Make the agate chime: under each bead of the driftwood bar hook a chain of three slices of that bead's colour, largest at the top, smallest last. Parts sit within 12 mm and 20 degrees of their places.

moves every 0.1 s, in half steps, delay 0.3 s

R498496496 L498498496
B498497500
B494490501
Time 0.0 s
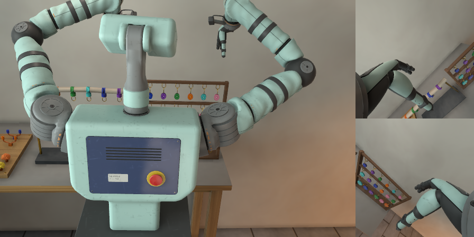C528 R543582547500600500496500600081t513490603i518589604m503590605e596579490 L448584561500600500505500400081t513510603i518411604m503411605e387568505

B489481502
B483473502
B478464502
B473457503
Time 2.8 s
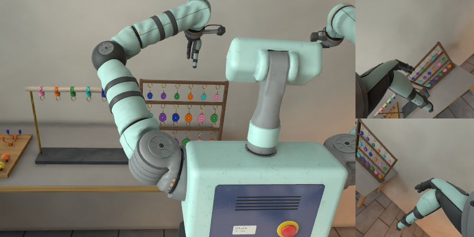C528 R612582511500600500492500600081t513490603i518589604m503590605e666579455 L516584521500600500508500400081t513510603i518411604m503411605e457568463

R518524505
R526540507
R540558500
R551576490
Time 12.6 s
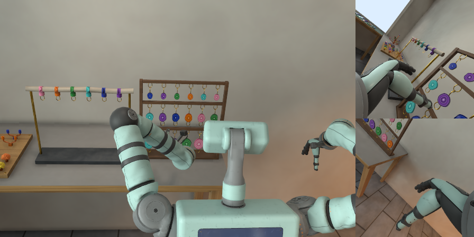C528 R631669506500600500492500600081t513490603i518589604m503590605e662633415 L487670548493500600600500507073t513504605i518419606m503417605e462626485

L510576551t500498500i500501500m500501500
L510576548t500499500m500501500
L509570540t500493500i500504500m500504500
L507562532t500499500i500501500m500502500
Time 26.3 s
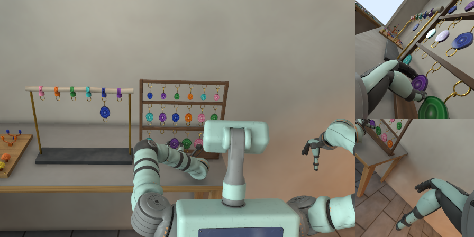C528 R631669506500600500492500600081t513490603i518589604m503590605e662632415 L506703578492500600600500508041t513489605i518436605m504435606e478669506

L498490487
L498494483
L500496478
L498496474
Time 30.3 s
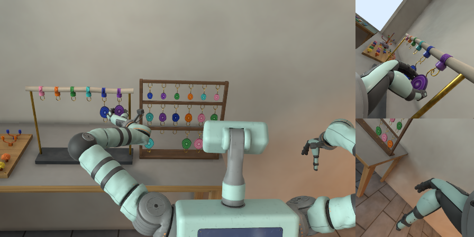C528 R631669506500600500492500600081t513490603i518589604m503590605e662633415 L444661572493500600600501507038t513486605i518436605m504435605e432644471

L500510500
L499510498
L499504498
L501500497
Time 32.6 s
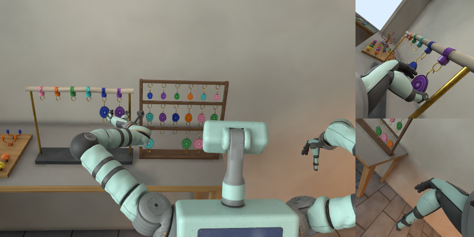C528 R631669506500600500492500600081t513490603i518589604m503590605e662633415 L444664573493500600600500507050t513492605i518429605m504430605e433645473

L505500473
L512502470
L526508472
L543518479
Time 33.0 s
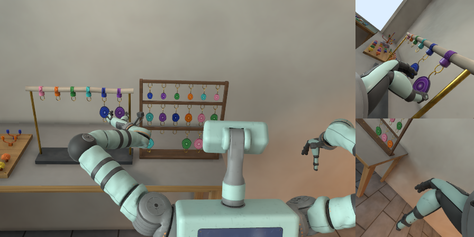C528 R631669506500600500492500600081t513490603i518589604m503590605e662633415 L444664570493500600600500507050t513492605i518429605m504430605e431645471

L564528486
L582540495e546506562
L594546501
L597546503500498500500
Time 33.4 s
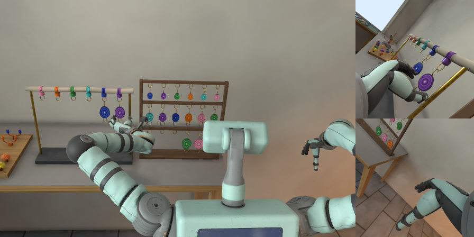C528 R631669506500600500492500600081t513490603i518589604m503590605e662633415 L450667564493500600600500507050t513492605i518429605m504429605e431645472

L596546504
L594546505
L594546505e578536560
L594546505e586534553
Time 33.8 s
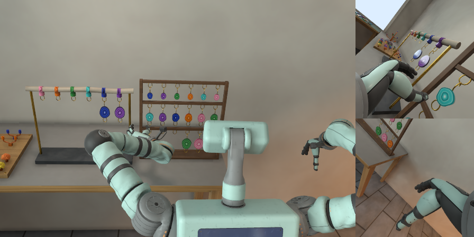C528 R631669506500600500492500600081t513490603i518589604m503590605e662633415 L470677564492500600600501508050t513492605i518429605m504429605e443648486

L596546504e596524546
L595546502e614506537
L589544505e613506527
L582538509
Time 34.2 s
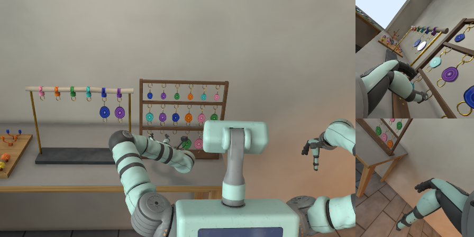C528 R631669506500600500492500600081t513490603i518589604m503590605e662633415 L491688566492500600600501508050t513492605i518429605m504429605e460656499

L569532513499500498500
L553526516
L533518517
L517508516
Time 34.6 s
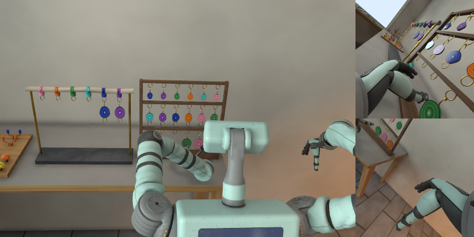C528 R632669506500600500492500600081t513490603i518589604m503590605e662633415 L511698568492499600600501508050t513492605i518429605m504429605e484659506

L506502517
L500496518
L497496517
L496498515
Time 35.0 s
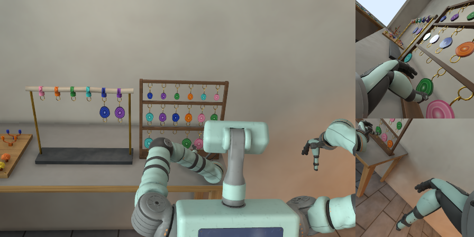C528 R631669506500600500492500600081t513490603i518589604m503590605e662633415 L520703573491500600600500509050t513492605i518429605m504429605e492666507

L496498511
L497496508
hold
L497496499
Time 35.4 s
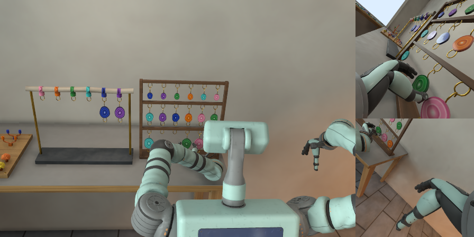C528 R631669506500600500492500600081t513490603i518589604m503590605e662633415 L520703578492500600600500508050t513492605i518429605m504429605e493668507

hold
hold
hold
hold
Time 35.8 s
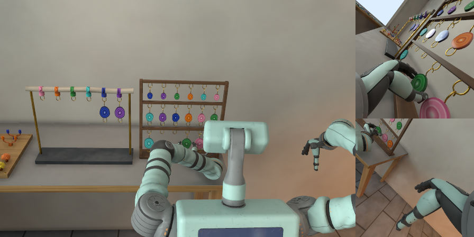C528 R631669506500600500492500600081t513490603i518589604m503590605e662633415 L520703579492500600600500508050t513492605i518429605m504429605e494669507

hold
L496496495
hold
L498496496
hold
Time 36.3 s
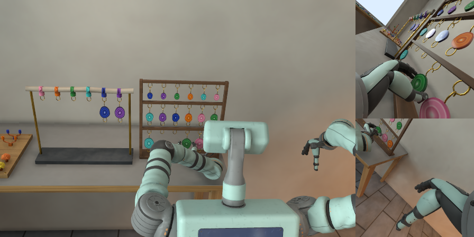C528 R631669506500600500492500600081t513490603i518589604m503590605e662633415 L520703579492500600600500508050t513492605i518429605m504429605e493669507

hold
Lt500497500i500503500m500503500
L499496498500502500500t500495500i500505500m500505500
Li500505500m500505500
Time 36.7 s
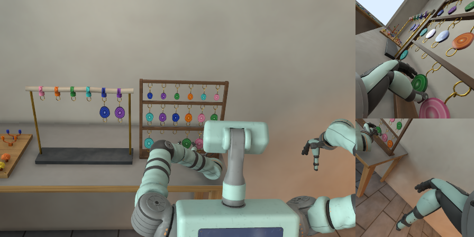C528 R631669506500600500492500600081t513490603i518589604m503590605e662633415 L520703579492500600600500508050t513492605i518429605m504429605e493669507

Lt500495500i500505500m500505500
Lt500501500i499500500m500505500
L500496496m500505500
L498490496t500497500i500502500m500500499
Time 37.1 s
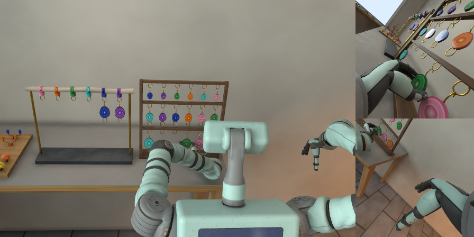C528 R631669506500600500492500600081t513490603i518589604m503590605e662633415 L520703579493500600600500507042t513489605i518433605m504434605e493668507

L498484496t500490498i500506499m500501499
L499482494t500484498i500509499m500502499
L497484490m500504499
L497488486t501486498i500510499m500506499
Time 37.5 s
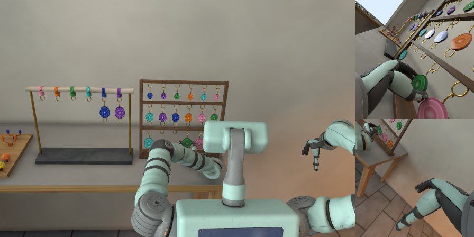C528 R631669506500600500492500600081t513490603i518589604m503590605e662633415 L520702579493500600600500507042t513489605i517434605m504436605e493668507

L500494482
L500496478
L499496476
L494494474
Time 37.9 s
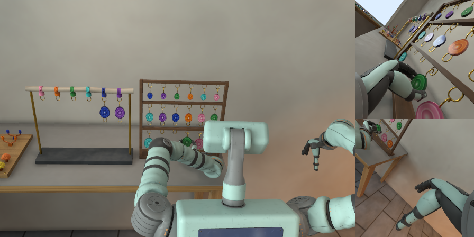C528 R631669506500600500492500600081t513490603i518589604m503590605e662633415 L520700577493500600600500507039t513487604i517435605m504436605e492666507

L484492472
L464486473e484464495
L446480476e473452491
L423472480
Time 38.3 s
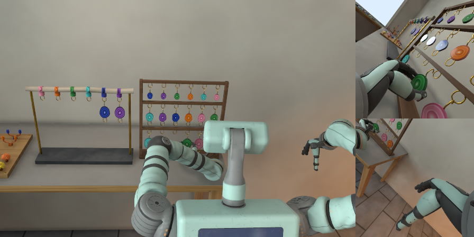C528 R631669506500600500492500600081t513490603i518589604m503590605e662633415 L520700572493500600600500507039t513487604i518435605m504436605e491664507

L407468483
L400466487
L397464490
L400464491e406486464
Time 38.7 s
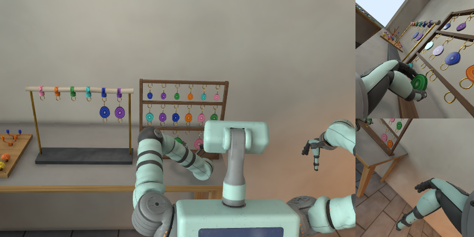C528 R631669506500600500492500600081t513490603i518589604m503590605e662633415 L506695568493500600600500507039t513487604i518435605m504436605e482655505

L400466491e410490457
L399466490
L399464490
L399466490
